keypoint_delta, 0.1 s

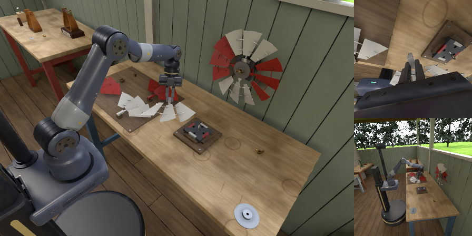R -10 639 828, -3 93 -37, 100 2 -4, 13. Base. Camera 779, 3 68 73, 100 -4 0

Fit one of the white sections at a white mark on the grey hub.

R551500452489500513461499501
